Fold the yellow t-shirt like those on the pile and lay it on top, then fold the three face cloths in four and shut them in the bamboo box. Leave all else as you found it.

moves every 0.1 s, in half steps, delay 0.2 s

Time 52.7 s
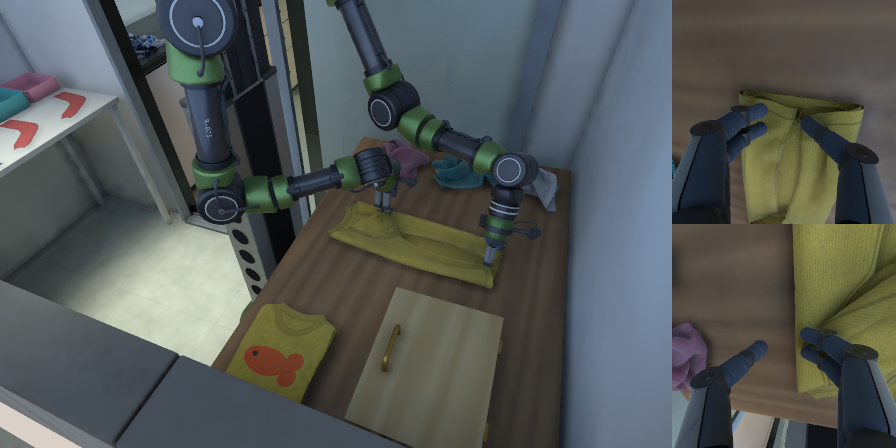C544 R523693472512597522457526413036t500473645i512526647m488526646e424643424 L580695420509598516453518414036t500527645i512474647m488474646e525631490

R493464508510500495500 L504466527489500507500
R492462506 L502466526490500505500
R494472504507500498500 L500474519492500504500
hold
R497494503503500499500
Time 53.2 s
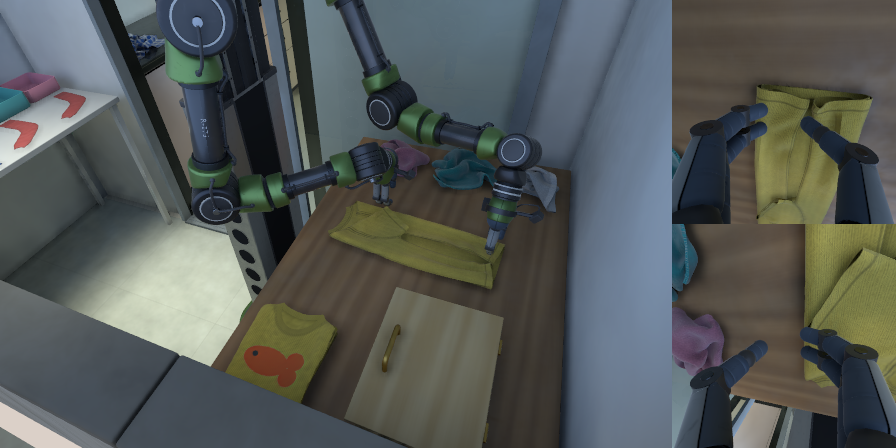C544 R522686473515595528458532415036t500473645i512526647m488526646e422643424 L581688424505600509452510413036t500527645i512474647m488474646e524634495

hold
hold
hold
B499500500
R500502500 B490498500
B476495500
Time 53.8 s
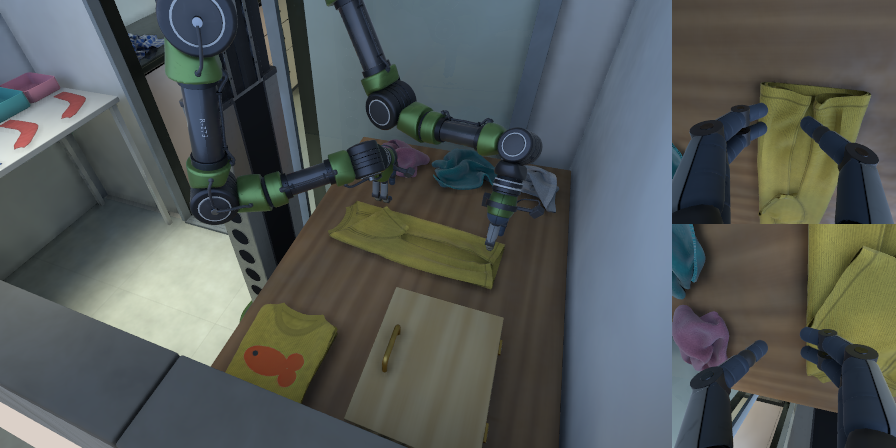C544 R521685474516594529458533415036t500473645i512526647m488526646e421642424 L581688425504600508452509413036t500527645i512474647m488474646e524634495

B462492500
B458491501
B463493501
B479496500
hold
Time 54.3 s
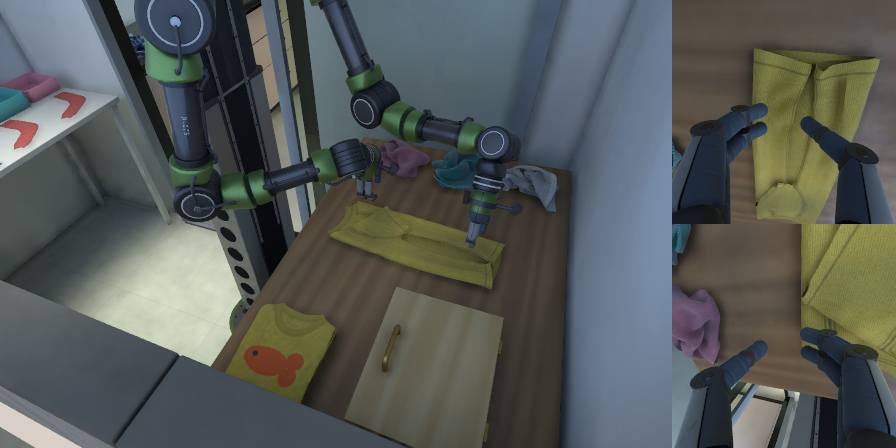C544 R506685478516594529458533415036t500473645i512526647m488526646e405642428 L565687430505600508452509412036t500527645i512474647m488474646e507634500

hold
hold
hold
hold
hold
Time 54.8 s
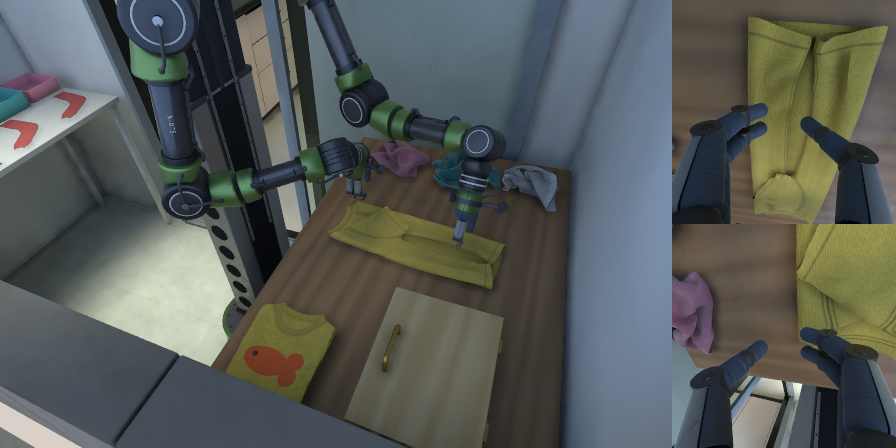C544 R505685479515595529458533415036t500473645i512526647m488526646e404643429 L564688430504600508452509413036t500527645i512474647m488474646e507634500

hold
hold
hold
hold
hold
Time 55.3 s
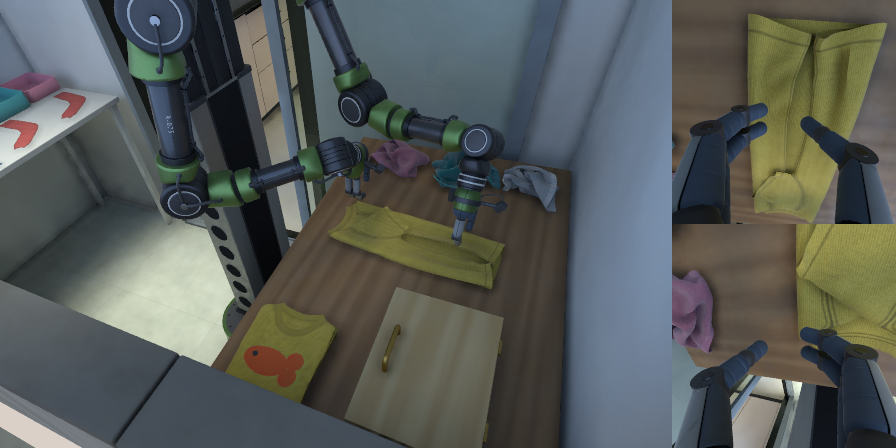C544 R504685479515594529458533415036t500473645i512526647m488526646e404643429 L563688430504600508452509413036t500527645i512474647m488474646e506634501

R509494480497506503500 L511498504500490500500
R523486457496512507500 L525496506497482501500i500501500
R536480438493516508500 L535494508497474501500m500501500
R541480429493518508500 L538494506497470501500
R544482426492518510500 L538494506497470501500
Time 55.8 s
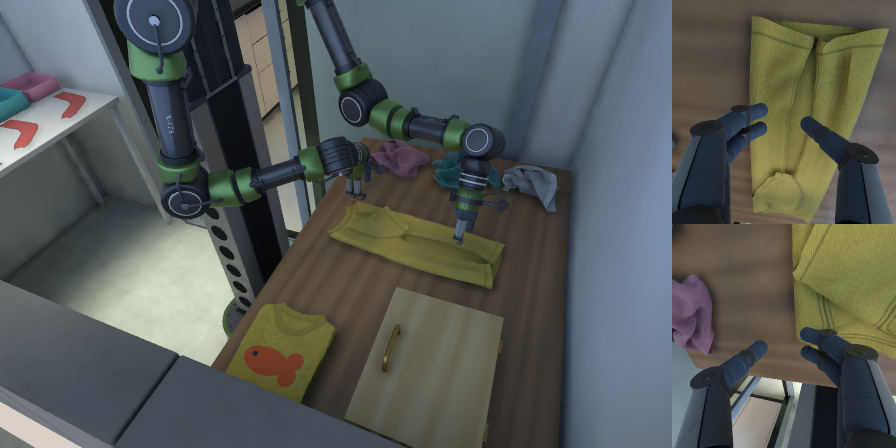C544 R506684475515595527455531416036t500473645i512526647m488526646e405643430 L565687431504600508457509410036t500527645i512474647m488474646e507634501

R547484423492520510500 L538494506498468499500
R552488421490520509500 L536496506498468499500t500499500
R555492417490520509500t500501500i500499500 L534498505498468499500
R561496413490524509500m500499500 L532498505496470501500
R565500408490530509500 L530498506496470501500i500501500
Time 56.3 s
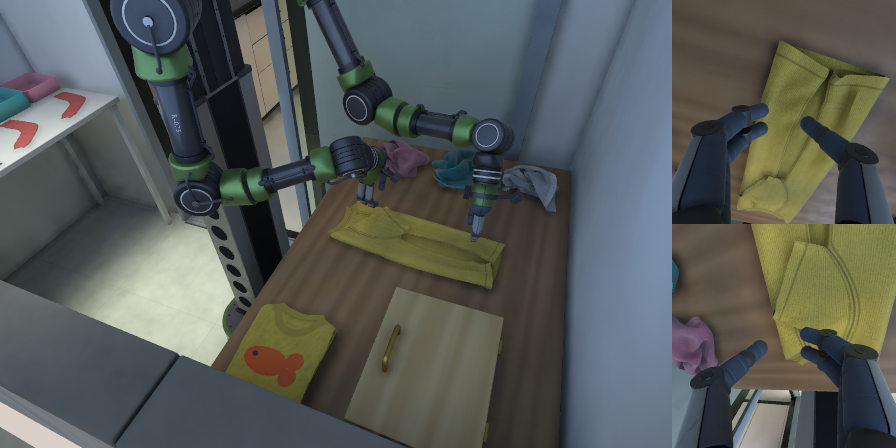C544 R515681461512597521443524421036t500473645i512526647m488526646e414644433 L572686432501600507476507403035t500527645i512475647m488475646e510632501

R574502400490534509500 L528498505496470501500t500497499i500504499m500503499
R579504396490536509500 L527500503497468501500t500499500i500501500m500501500
R586504390489536509500 L523500501497468501500
R592506385489538509500 L522500499497468501500
R593508386489538509500 L520500498498470499500
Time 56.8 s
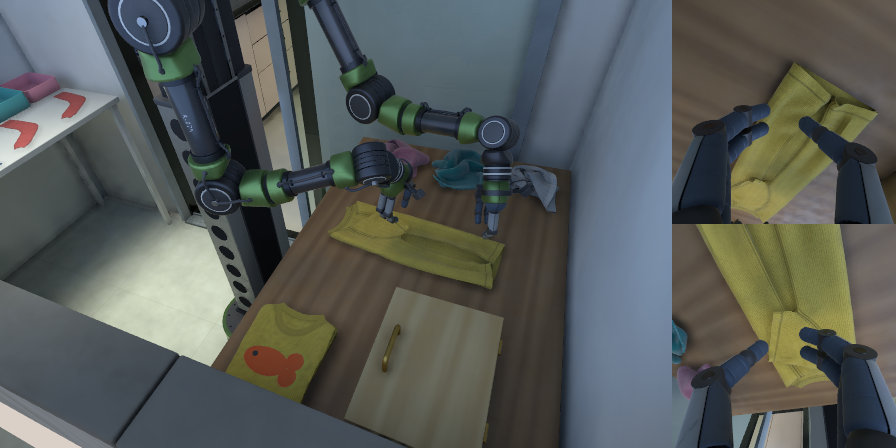C544 R528681442508599514427515433034t500474645i512525647m488525646e428644432 L578686433499600505496505400031t500525645i512477646m488476646e512632501

R592510390489538509500 L516500497498470499500
R590510397489536509500t500501500i500499500m500499500 L514502496498472499500
R586510407489536509500 L510504495498476499500
R579510421490536509500 L510506495500478500500
R572512436491536508500 L508508494501480498500i500501500
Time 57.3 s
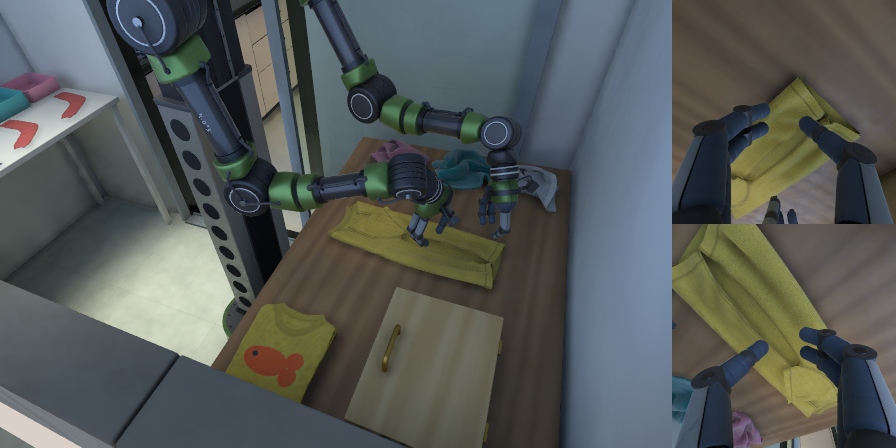C544 R546682421504600506412506453033t500474645i512525647m488525646e447641427 L582686432498600503516504401032t500525645i512476647m488476646e512632501

R563514450492532506500 L508510494503480499500t500499500i500500499m500501500
R558516460494528504500 L508514494501480498500i500500499
R553518469497524503500 L506518494500478500500i500499500
R549522474497522503500 L506520494500478500500
R546528477499522504500i500499500m500499500 L504522493502480501500
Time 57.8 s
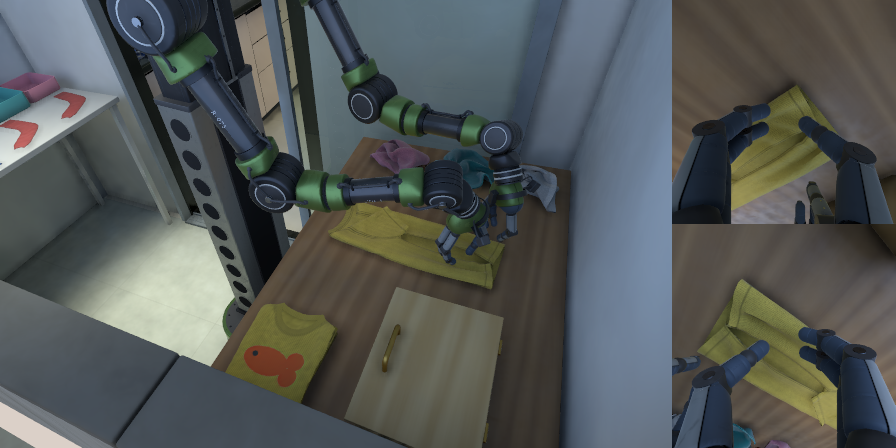C544 R559685409499600500404499473032t500475645i512524647m488524646e460636424 L584688431498600504530504405031t500525645i512477646m488476646e512631500

R542532481499522504500 L504524493503480499500
R539534484499522502500 L503526492503480499500t500497499i500503499m500503499
R535536489499520502500 L501528492501480498500t500501500i500500501m500499500
R528538493497520501500t500501500 L498528493501480498500t500497500i500502500m500502500
R522538499499520504500 L498526493501480498500t500501501i500500501m500499501
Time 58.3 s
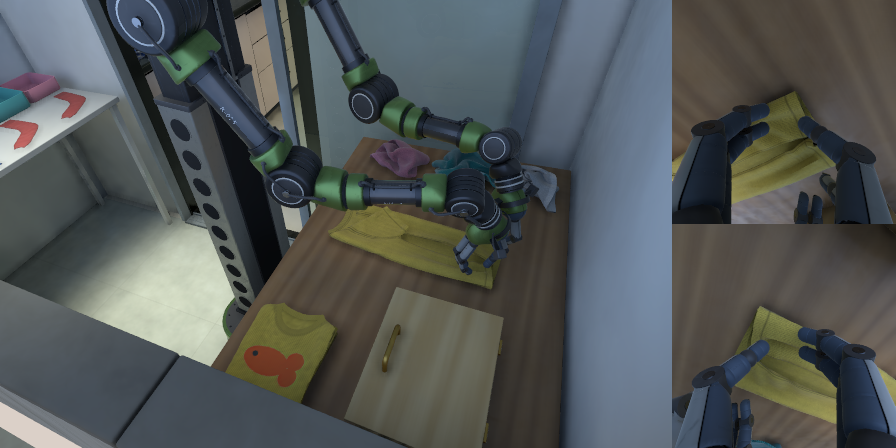C544 R568690405496600500401496487031t500475645i512523647m488523646e469631422 L585692429497600504543505410029t500523645i512477646m488478646e513630498

R515528501 L497520495
R508518503
hold
hold
hold
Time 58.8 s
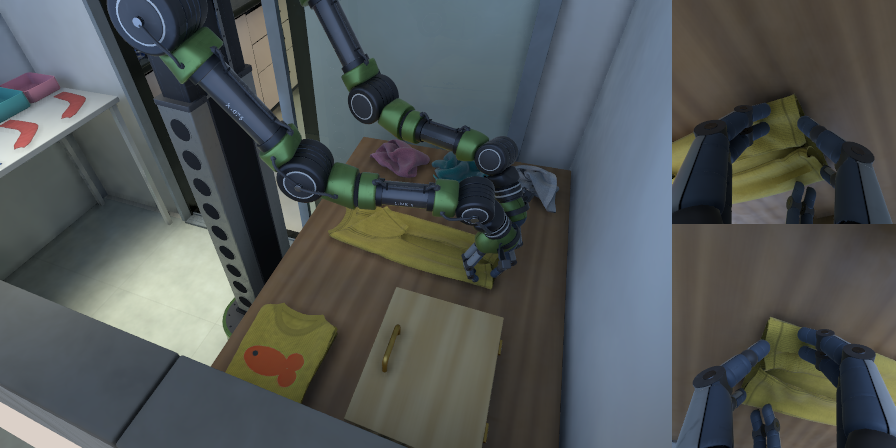C544 R572696404494600500400494497030t500476645i512523647m488523646e474628422 L585696428498600505552505414030t500524646i512477647m488477647e512630497

hold
R497506501 L497506501
R498510499 L497510501
R500516500 L497516501
R500518500 L498518499
R499518502 L500520500
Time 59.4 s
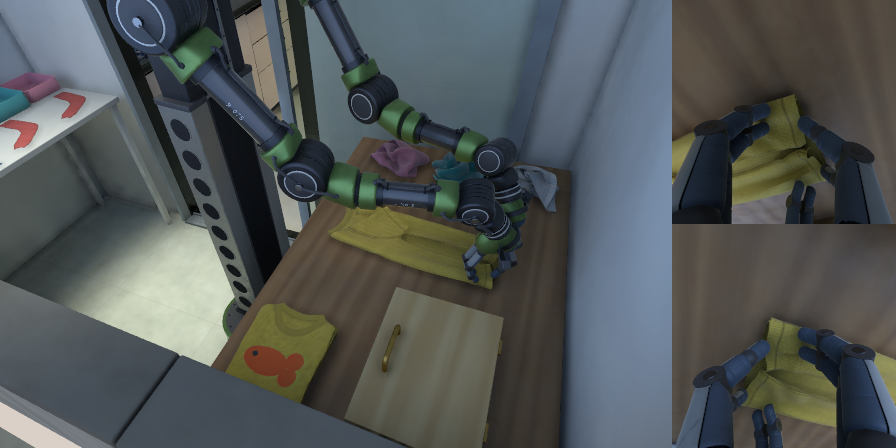C544 R572697404494600500400494497030t500476645i512523647m488523646e474628422 L585697428498600505552505415030t500524646i512477647m488477647e512630497

R499518502 L499518502
hold
L497508501
L497506501
hold
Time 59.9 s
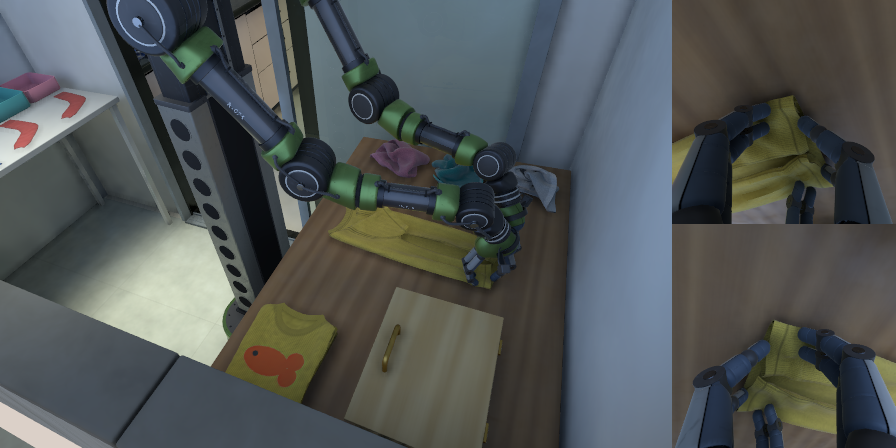C544 R572699404495600500400495497030t500476645i512523647m488523646e475627422 L585699428498600504552505415030t500524646i512477647m488477647e513630497

hold
R496506501t500502500i500498500m500499500 L497506503t500498499i500503499m500502499
R493506502t500508498i500494499m500494499 L494504504t500493498i500506498m500506498
R491506503t500516494i500487496m500488496 L492504506t500487496i500511497m500510497
R491504503t500523490i500481493m500481494 L492504506t500482493i500515495m500515495
R491502503t500519491i500483494m500483494 L492502506t500480491i500517494m500517494
R491502503t500512495i500488496m500488496 L492502506t500485493i500514495m500514495
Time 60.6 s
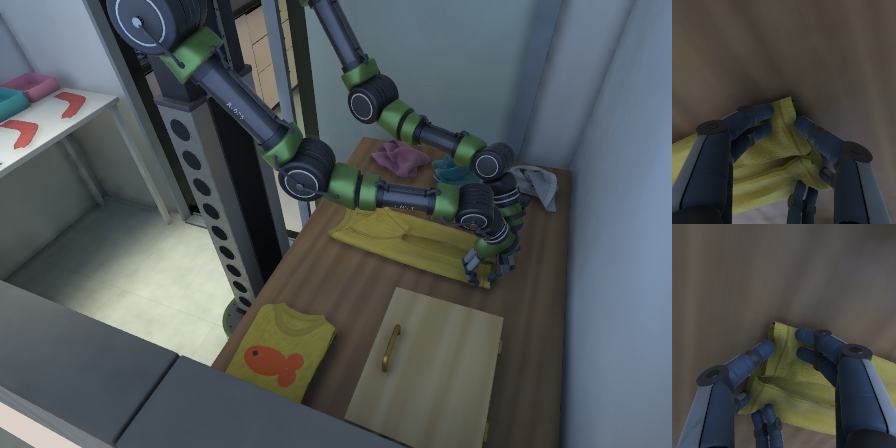C544 R572700405495600500400495497011t500487642i512515644m488516644e474628422 L584700429498600504552505415014t500515643i512484645m488483645e512630497

R491500503t500509497m500491498 L492500506t500490497m500510498
R491500503t500510496i500490497m500490497 L492502506t500491497i500510497m500509498
R491500503t500512495i500489496m500489496 L492502506t500490496i500511496m500510497
R491502503i500488495m500488495 L492502506t500489495i500512496m500511496
R491502503t500513494 L492502506t500488494i500513495m500511495
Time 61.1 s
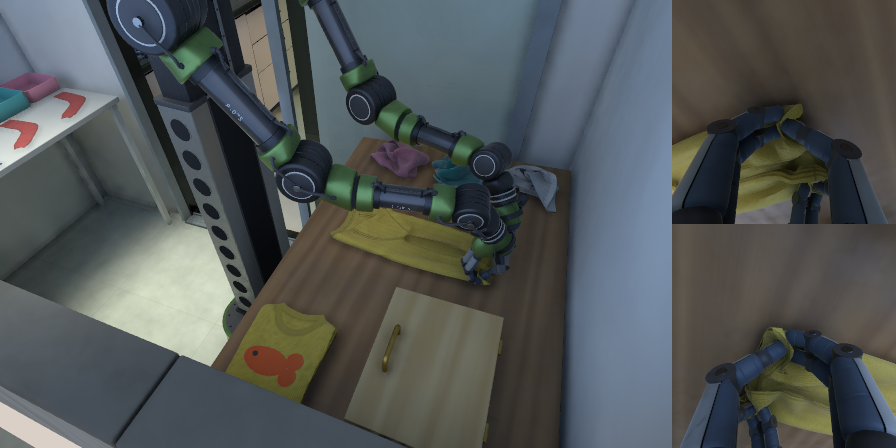C544 R570700405495600500400495497000t500494640i512509643m488510643e472629422 L583700429498600504552505415000t500505640i512492644m488492643e511631498

R490502505i500487495m500487495 L492502506t500487494m500512495
R490502505 L491502508i500513494
Lt500486493
R493502502t500514493i500487494 Li500514494m500512495
Rm500487494 L497502503
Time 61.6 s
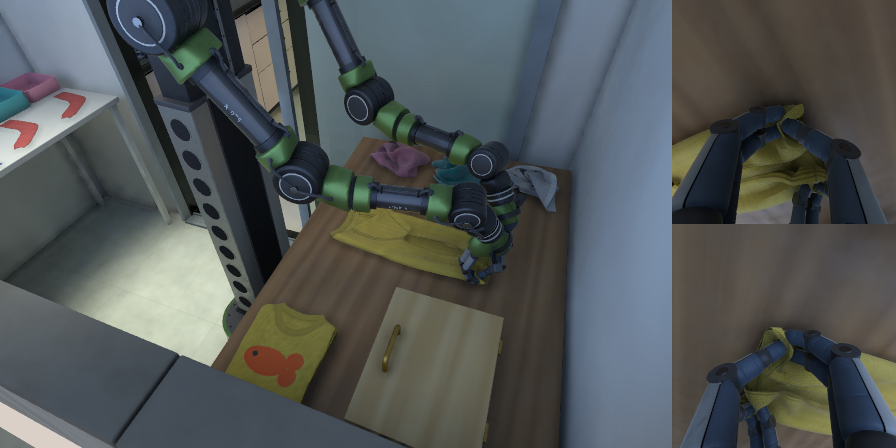C544 R569700406495600500400495497000t500494641i512509644m488509644e470630423 L582700430498600504552505415000t500506641i512492644m488493644e510632500

hold
Lm500513494
Lt500485492
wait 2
R495492503499500497500 L495492503498500499500
R490482505499500496500 L490482505496500499500
R485474508500500494500 L485474508494500498500
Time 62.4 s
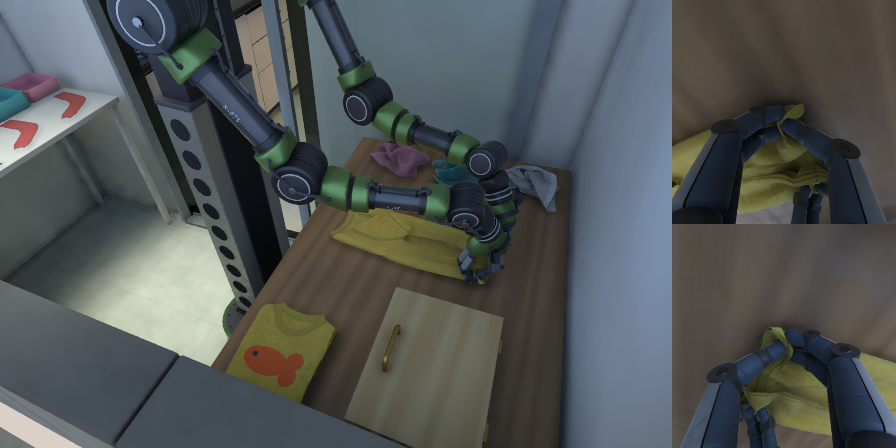C544 R568700406495600500400495497000t500494641i512509644m488509644e470631423 L581700431498600504552505415000t500506641i512493645m488493644e509633500

R480468510501498492500 L482468509492500497500i500514493
R477466511501498492500i500486494 L479466512493502496500
R475466511501498492500 L479466512
R477464513t500515493 L477464513495502496500
R475464513502498494500 L475464513494502498500
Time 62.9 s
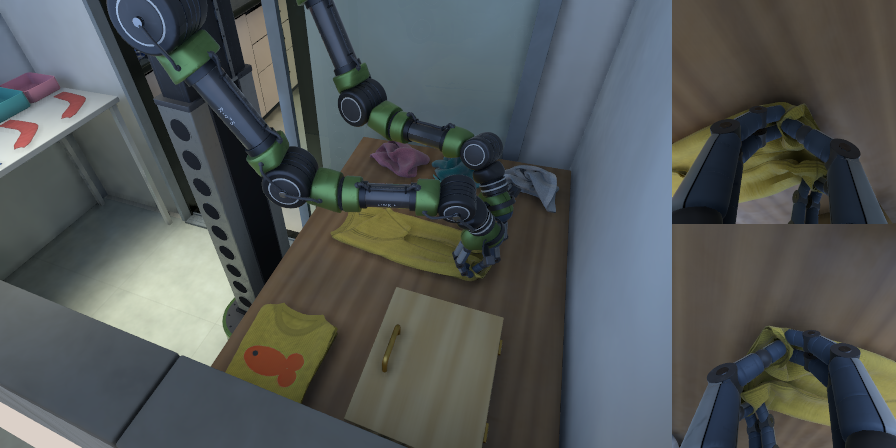C544 R565694407500600500400500496000t500494641i512509644m488509644e463635425 L578694432500600500551500414000t500506641i512493645m488493644e505636504

R472462514502498494500m500486494 L472462514494502498500
R470462515500498494500t500515492 L471462516494502498500
R467460516500496494500 L469460517495504496500
R465458518i500485494 L465458518
R462456519499496496500 L461456521496504499500
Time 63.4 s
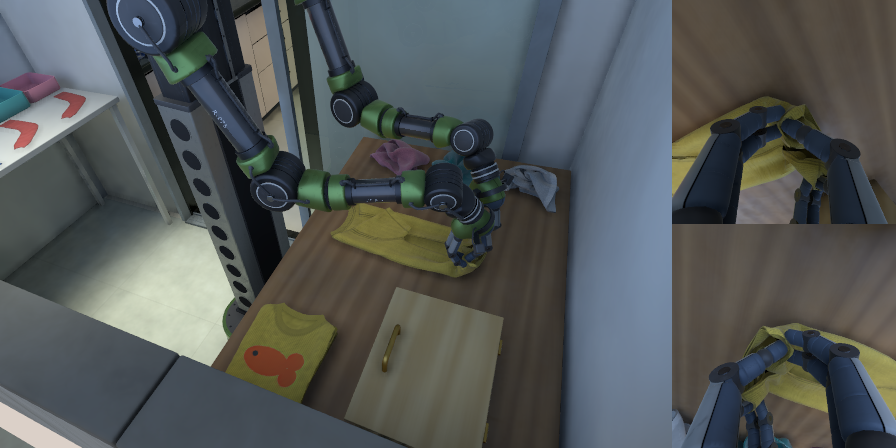C544 R560686410504600501400504495000t500495641i512509645m488507644e456638426 L574686435501600497550496414000t500506641i512493645m488493644e499639509

R459456520499496496500 L459456520496504499500
R459458522499496496500t500515492i500485493m500487495 L459458522496504499500
R456458523501496496500 L459458522496504499500
R456460523501496496500 L458462524496504499500
R456464523501496496500m500487494 L458462524497504497500
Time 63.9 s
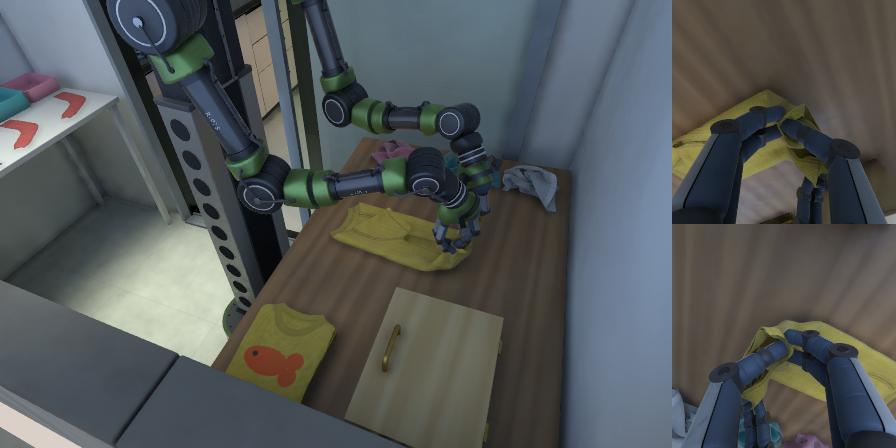C544 R553678414507600501401507492000t500495641i512508645m488507644e448641428 L566678439503600494548493412000t500506641i512493645m488493644e493641514

R457466521501494496500 L456466523497504497500
R456468523500494494500 L456468523495506496500
R456468523500494494500 L456470523494508498500
R456470523500492494500 L456470525494508498500
R456472523501492496500 L456470525494508498500
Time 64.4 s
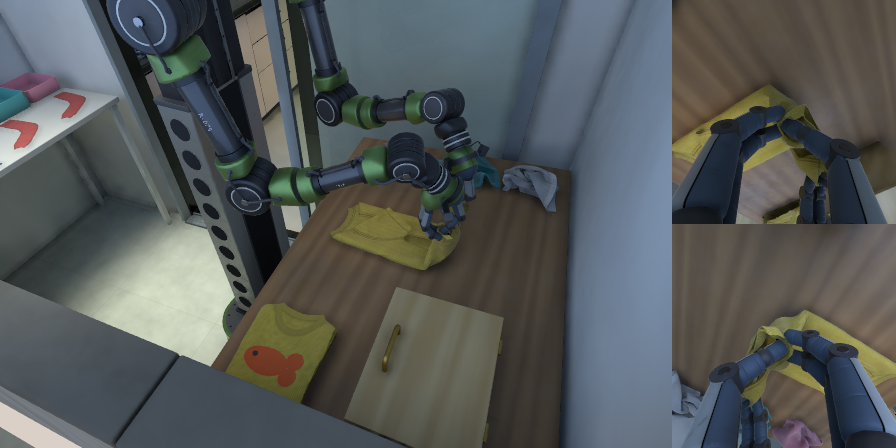C544 R545671418510599501401510489000t500495641i512508645m488506644e440643430 L558671443505599491545490411000t500506641i512493645m488493644e487643519

R454474523501492496500 L454474524496508499500
R452476524501492496500 L454476524496508499500
R454480524502492494500 L454480524496508499500
R454484524502492494500 L454484524494508498500
R454490523500492494500 L454488523494508498500
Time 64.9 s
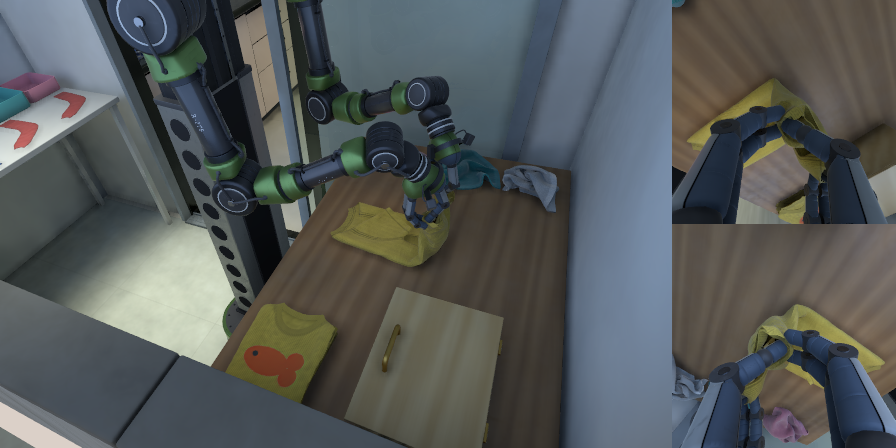C544 R536666422514599502402514484000t500495641i512508645m488506644e432644431 L550666447505599488540486409000t500506641i512493645m488493644e481644525

R454496523499492496500 L454496523495508496500
R454502523499492496500 L456500523495508496500
R456506523499492496500 L456508523497508495500
R456512523497490495500 L456512525497508495500
R456514523498490493500 L456516523497510495500
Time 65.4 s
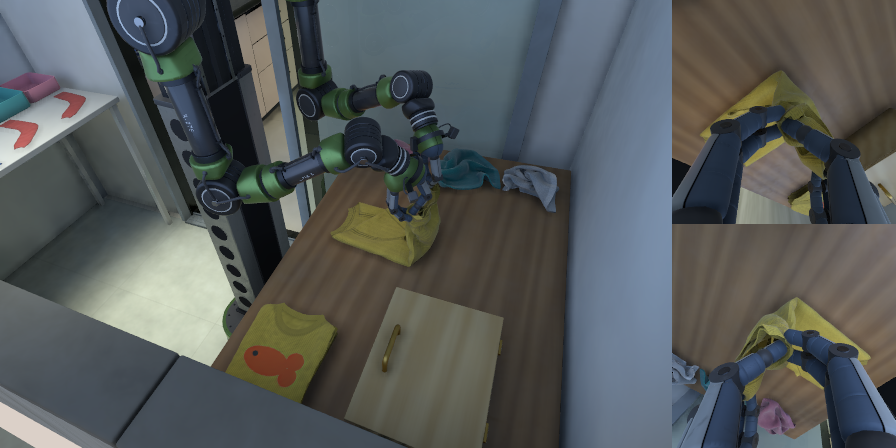C544 R528665427517599503404517479000t500495641i512508645m488506644e422644433 L542665452507598484534483408000t500506641i512493645m488493644e473644532

R456518523498490493500 L456518523495510496500
R456520523498490493500 L456520523495510496500
R456524523497490495500 L456522523495510496500
R457524521498490493500 L458524524496510494500
R457526521497492495500 L459526522496510494500
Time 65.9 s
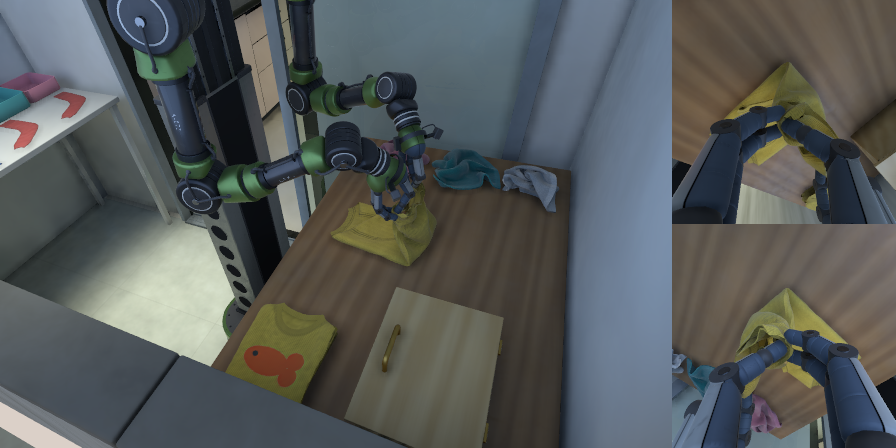C544 R520668431521598503406521472000t500495641i512508645m488506644e410644435 L534668456509598481528479406000t500506641i512493645m488493644e465643540

R459526520498492493500 L459528522497508495500
R459528522497492495500 L459530522497508495500
R459532520497492495500 L459532522497508495500
R459536522496492494500 L459534522498508493500
R459538520496492494500 L461538521498508493500
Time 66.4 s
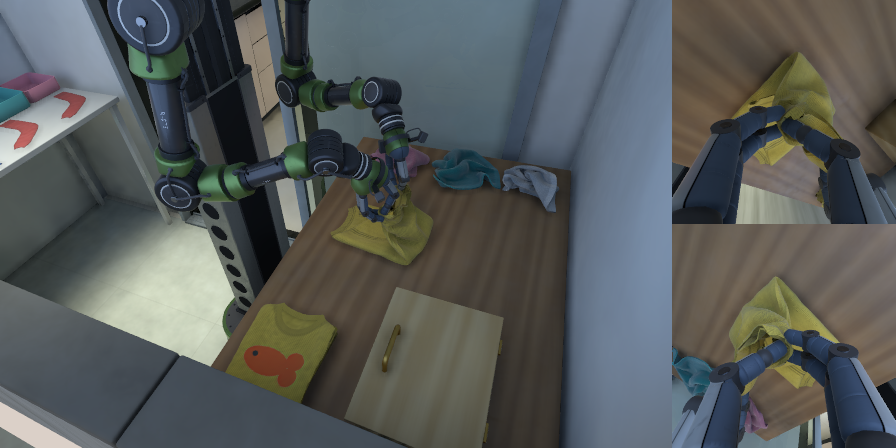C544 R512673435524597503409524467000t500495641i512508645m488506644e399642435 L526673460511597478522476405000t500506641i512493645m488493644e456641548

R459540520496492494500 L461540521498508493500
R462542519496492494500 L461542521496508494500
R462542519497492495500 L464542519496508494500
R465540518497492495500 L466540520497508495500
R466538518497492495500 L466538518497508495500
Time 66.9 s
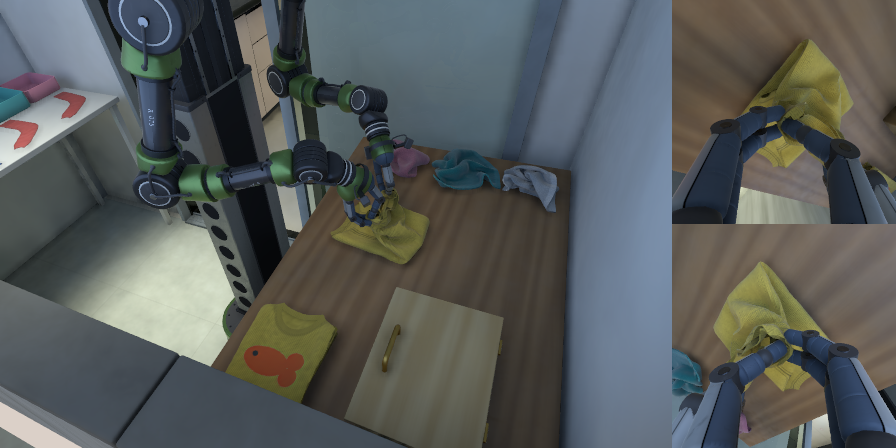C544 R505680439528596501412526461000t500495641i512508645m488506644e388638434 L519680464514596476515474405000t500506641i512493645m488493644e450637557

R469538517497492495500 L469536517497508495500
R470536515497492495500 L470534515497508495500
R472532514497494495500 L472534514497506495500
R472532514497494497500 L472532514497506495500
R475530513497494497500 L474530514
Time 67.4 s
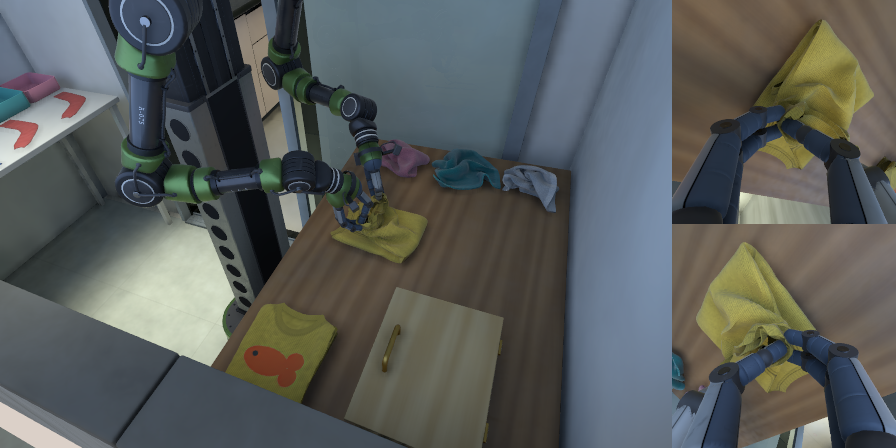C544 R499686442531595501415528456000t500495641i512508645m488506644e381635433 L513686467516595474510472404000t500506641i512493645m488493644e446633563

R475530513497494497500 L476530515499506497500
R477528511499494497500 L478528514499506497500
R478526509499494497500 L479528512499506497500
R485520508499496497500 L485520508499504497500
R490514505 L492512504499502497500
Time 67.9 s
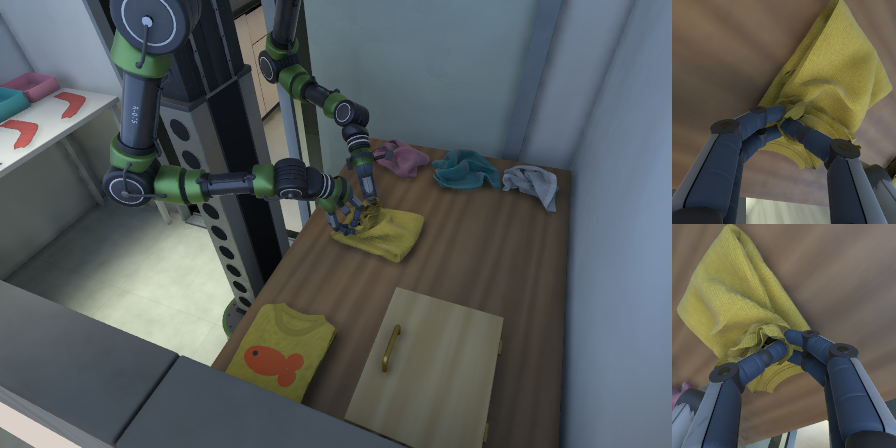C544 R495692444533594501417529453000t500495641i512508645m488506644e376633431 L508692470517594472505471405000t500506641i512493645m488493644e444631568

hold
hold
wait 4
R503502499 L501504498
hold
hold
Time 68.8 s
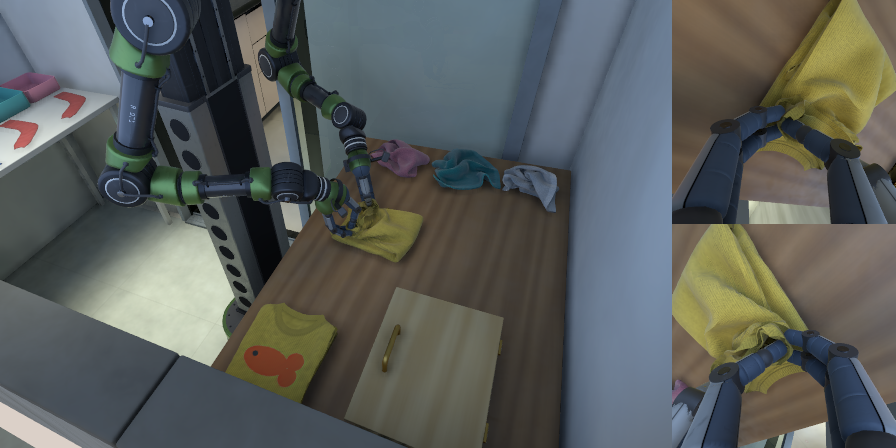C544 R493693445534594500418530452000t500495641i512508645m488506644e375632430 L507693470518594471504470405000t500506641i512493645m488493644e444630569

hold
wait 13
R498506499 L497506501
R497510501498500499500 L497508501501500498500
R496512501 L497512503
R496512501496500499500 L497512503501500496500
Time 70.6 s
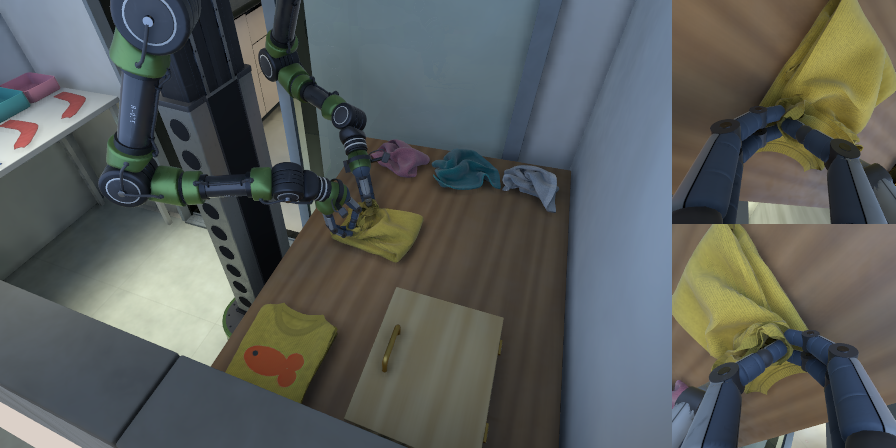C544 R493693445534594500418530452000t500495641i512508645m488506644e376632430 L507693470518594471504470405000t500506641i512493645m488493644e444630569

R496510501 L496510505
R494508500t500514493i500486494m500489495 L496508505501500496500t500487494i500513494m500511495
R494506500498500499500t500510496i500490496m500492497 L496506505t500490496i500510496m500509497
R494504500497500501500t500508497i500491497m500494498 L496504505503502499500t500491497i500509496m500508497
R494502500t500504499i500494498m500497499 L496502505t500495498i500506497m500505498
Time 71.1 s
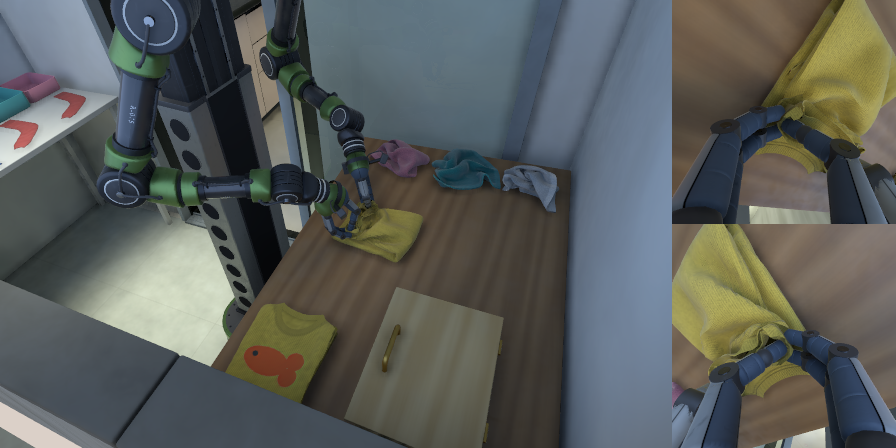C544 R493695445534594499418529451000t500495642i512509645m488507644e375632429 L507695471520594472504471404000t500506641i512493645m488493644e445630571

R494500500499498502500t500495502i500501500m500504501 Lt500505502i500498500m500497500
R494500500499498502500t500489503i500507501m500509502 L496500505502502501500t500511504i500492502m500492502
R494500500499498502500t500489503 L496500505t500512504i500491502m500491502
R494500500499498504500t500488502i500509501m500509501 L498498506504502501500t500512503i500490502m500490502
R496498499499498504500t500494501i500505500m500505500 Lt500505501i500495501m500495501
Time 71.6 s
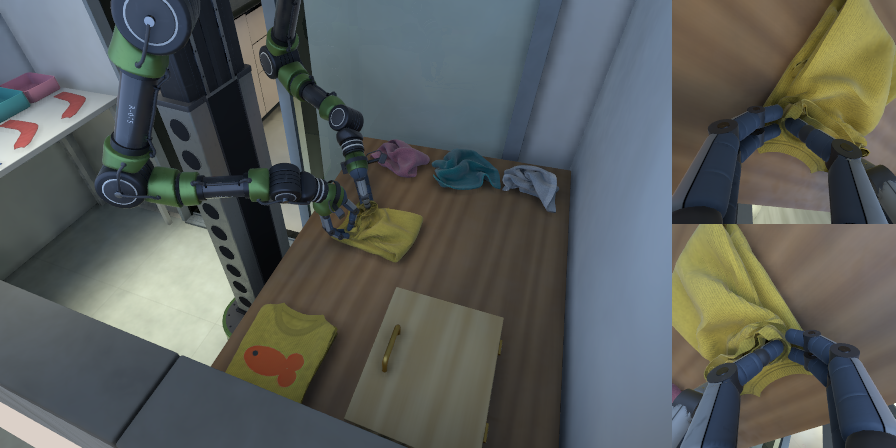C544 R491695445533594498418528450010t500486645i512513646m488513646e374631428 L506695472520594473503472404010t500514645i512487646m488487646e444629571

R497496497497494508500t500494500i500506500m500506500 L501496503508506503500t500505500i500494500m500494500
R499492496499490510500 L503492503509510503500i500497500m500497500
R501486496497488514500t500495500i500506500m500506500 L504486501513512504500t500505500i500495500m500495500
R501482496499486515500 L506482502515514507500t500503500m500497500
R502476494499486516500t500495500i500505500m500505500 L506476502515514507500t500505500i500495500m500495500
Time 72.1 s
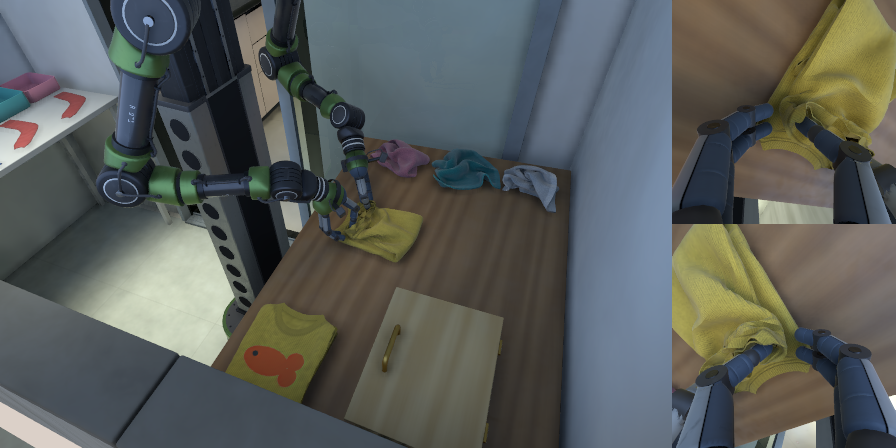C544 R491693444529596498419523446027t500477645i512521647m488521647e375632430 L506693472517596477499477403026t500522646i512479647m488479647e444630569

R502472494499486516500t500496500i500504500m500504500 L508472503515514507500t500503500m500497500
R503468492499486516500t500495500i500505500m500505500 L508468503515514507500t500505500i500495500m500494500
R504466493497486516500 L508466503515514507500
R504474495 L506474502511510506500
hold
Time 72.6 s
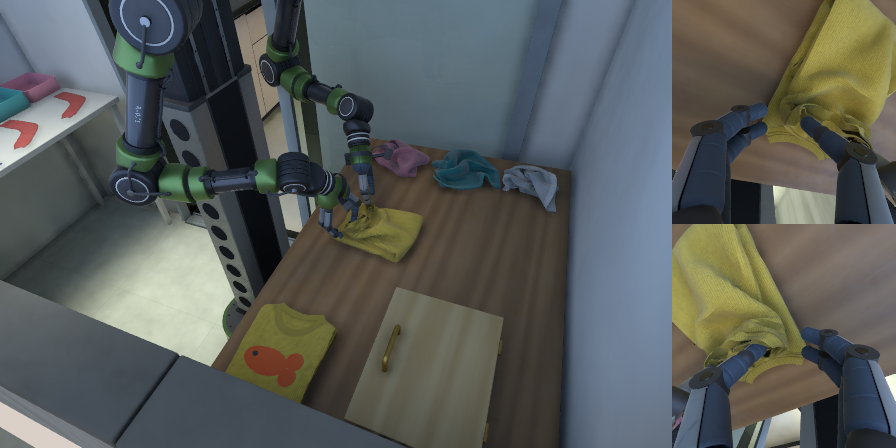C544 R491688443519598499422514439040t500471645i512528647m488528647e381635434 L507688473511598485491486401039t500529646i512473647m488472647e445633563

hold
L500500500
hold
hold
hold
hold
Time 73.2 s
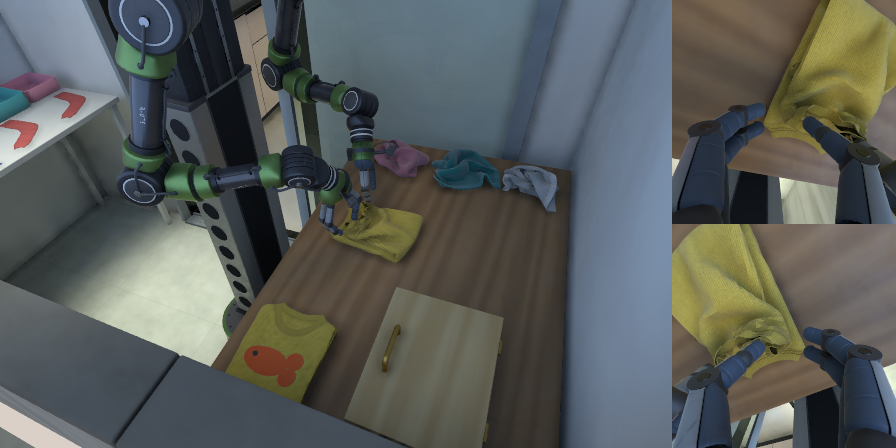C544 R491686443516599499423512437042t500470645i512529647m488529647e383636434 L507686473509599487488488401041t500530646i512472647m488471647e446634561

R515496505506494500500t500502500i500498500m500499500 L504496482496504505500t500498500i500501500m500502500
R532490511511490499500t500506499i500495499m500495499 L508490465493510508500t500496500i500503500m500504500
R546486513515486499500t500502500i500498500m500498500 L512486451492514512500t500495499i500505499m500504499
R551486513517484499500t500508498i500494499m500493499 L515488448489516513500t500496500m500504500
R548490508517484499500t500502500i500498500m500498500 L518490453489516513500t500496499i500504499m500503499
R543492504518484498500t500502500i500496500m500497500 L518492460489516513500t500494498i500507499m500507499
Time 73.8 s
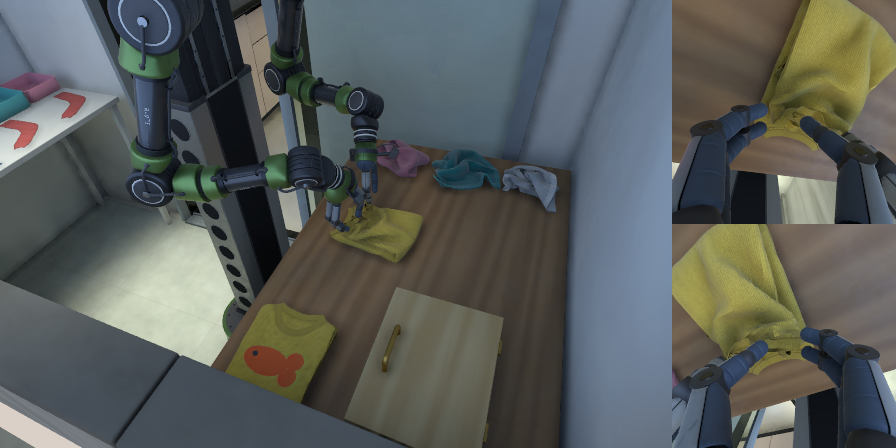C544 R496684444516599506427516433032t500476645i512526646m488526646e389638436 L509684467504599483483484403031t500523645i512475647m488475646e450637556

R542498501513486498500t500505498i500491498m500491498 L520496465492514510500t500503500i500501500m500501500
R539502496506486500500t500496502i500496501m500496501 L524502468496514505500t500506502i500502501m500503501
R539508492502488501500i500501501m500500501 L527508471499512502500i500502501m500502501
R537512491499488502500t500492503i500499501m500499501 L528510474502512501500t500506502i500503500m500503500
R535514491499488502500t500493502m500497500 L527512475502512501500i500504500m500504500
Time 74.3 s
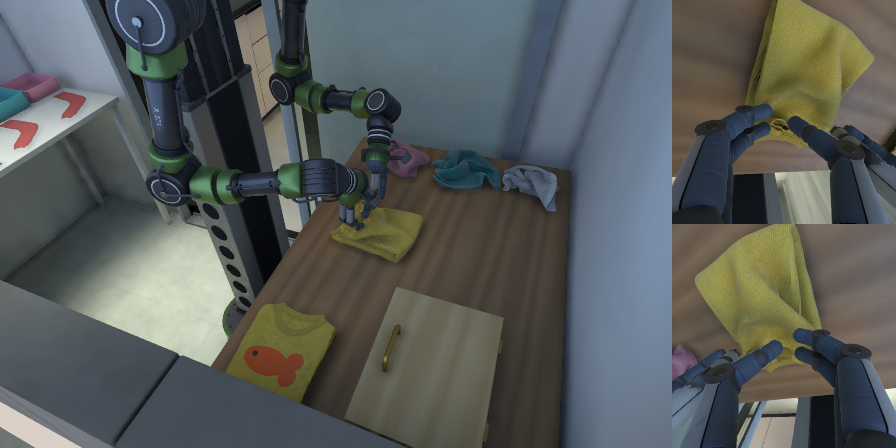C544 R504683443518597518433526430014t500488644i512520646m488520646e398641438 L514683462494597475477475406017t500513644i512479647m488479647e455641547

R532516492499488504500t500496501i500496500m500496500 L524516479502512501500t500503501i500505500m500505500
R527520494499490504500t500498501i500499500m500499500 L521518482502510501500t500501500i500502499m500502499
R520522496497490501500t500502499i500497499m500497499 L513520486502510501500t500498499i500504499m500504499
R510526501t500498500i500499500m500499500 L505524491t500504501i500502500m500502500
R501528504t500496501i500497500m500497500 L497528495
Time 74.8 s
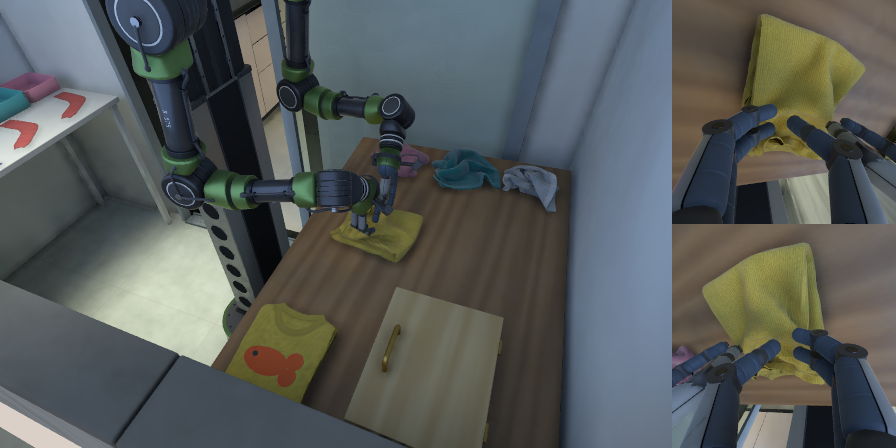C544 R509686441517596522438528427011t500489644i512517646m488517646e406643437 L519686459491596474472472408009t500510644i512484646m488484646e460643541

R493530508497498503500t500493502 L489530501t500507502
R488530511t500493502 L484528503t500507502m500501500
R485524514t500492501 L481524506t500508502
R480518514t500492501 L477518507
R475514517496500501500 L473512512503500497500t500508501
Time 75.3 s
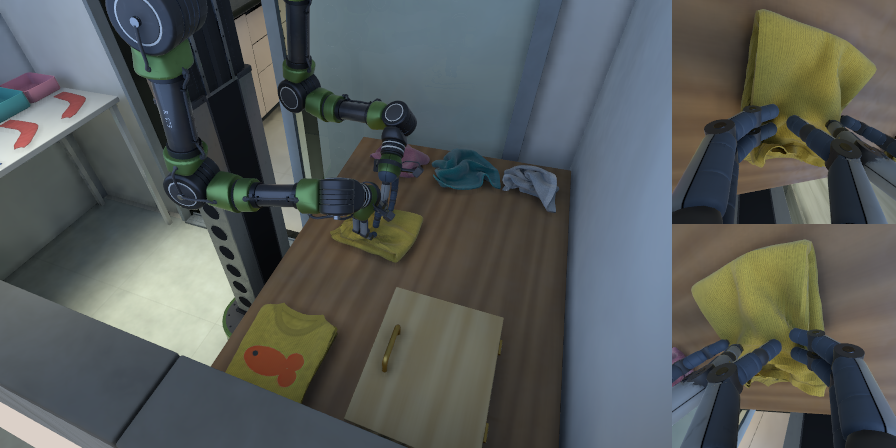C544 R508690441516596522439528426009t500488645i512514646m488514646e405643438 L518690459490596474471472409009t500512645i512486647m488486647e460643541

R472510520t500492501 L468510514
R467510523t500493501 L465508516
R465508522496500501500 L463508517504500495500t500507500
R465508522t500494501 L463508517
R465508522 L463508517
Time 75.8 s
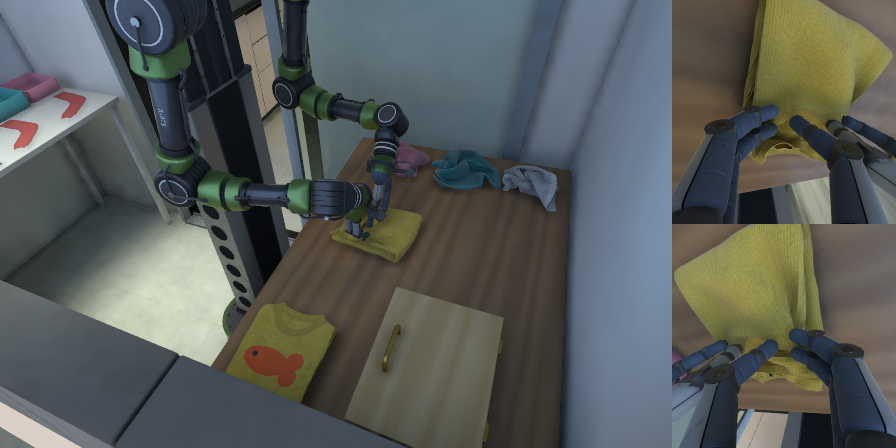C544 R503692443517596522439528426012t500485645i512514646m488514646e399641439 L513692462491596474471472409012t500515646i512486647m488486646e455641545

R466508520496498501500 L465508518
R466510518t500495501 L466508518503502497500t500505501
R467510516494500500500 L468508519t500504501
R467508516493500502500t500497501i500500501 L470508519504500495500t500503501
R466508514t500499500 L470508519t500502501
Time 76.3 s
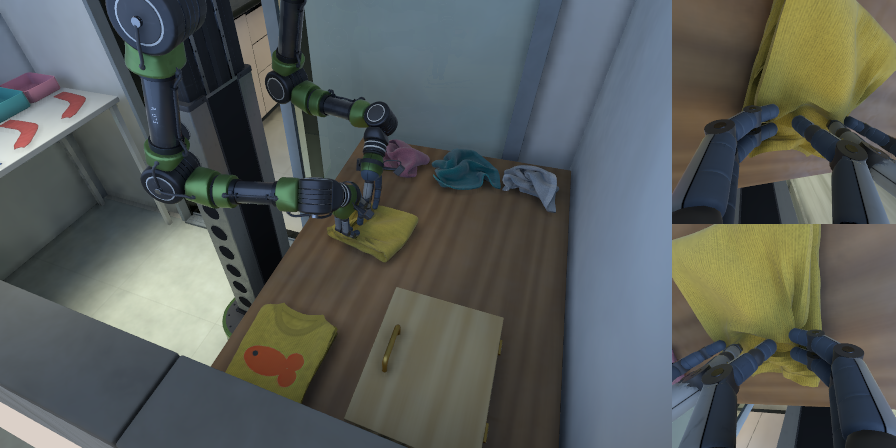C544 R497693446518596521440528425015t500482646i512514646m488514646e392639440 L507693466492596474470473409015t500518646i512486647m488486646e450639550

R466508512t500506498i500498499m500498499 L471506522t500501500
R466508512496500501500t500508497i500496498m500496499 L473506523503500497500t500499500
R467508510 L473506523t500497499
R465506509i500499500m500498500 L473506523t500496499
R463506511497500501500t500501500 L471506524501500498500
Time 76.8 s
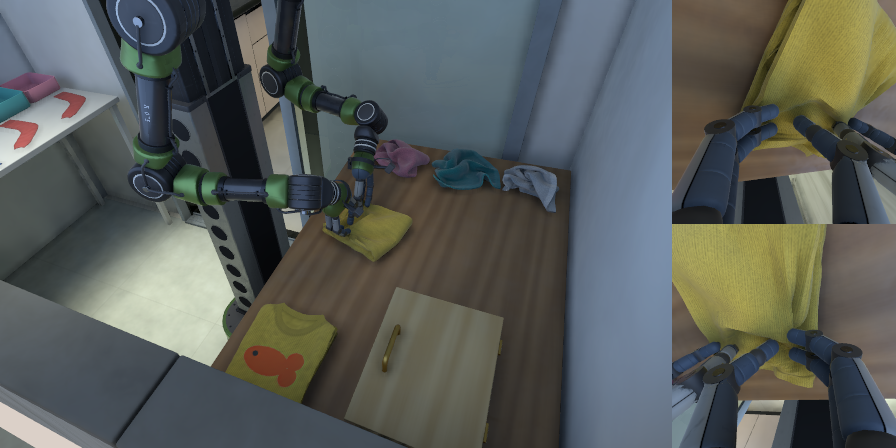C544 R491694449518597518439526425006t500488644i512511645m488511645e385637439 L502694470494597475470475408015t500518646i512486647m488486646e445636555

R462504513t500499501m500501501 L470504526
R462504513i500501501 L468504525501500498500t500499500
R464504513t500496501i500503501m500504501 L469504523
R465504511498500499500t500497501 L471504524503500499500
R470504509 L476504521
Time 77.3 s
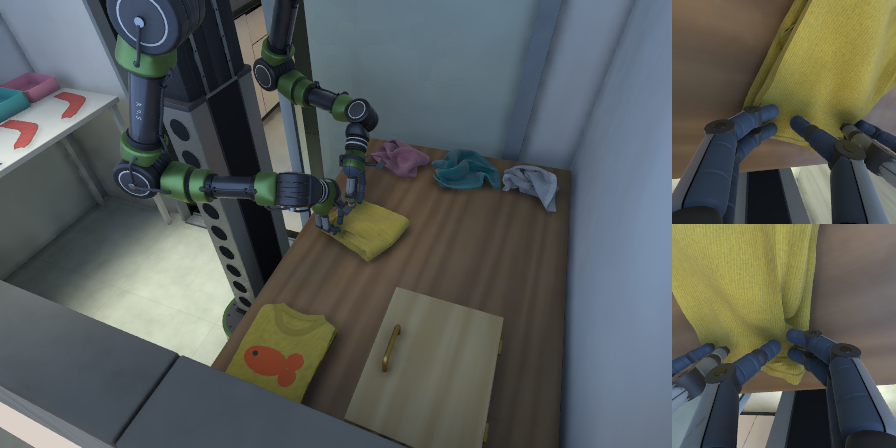C544 R483695451517597517439524424007t500487645i512512646m488511646e378634439 L496695474495597476470475408012t500515645i512486647m488486646e440632560

R473504504497500501500t500498500i500503500m500503500 L483502520t500502500i500499500m500499500
R481500500t500498500m500503500 L489500515503500499500
R485494499499500504500t500497500i500503500m500505500 L494494513504500499500t500503500i500497500m500497500
R488486498498500506500 L497486509506500500500
R491478497498500506500t500497500i500503500m500505500 L499478510t500503500i500497500m500497500
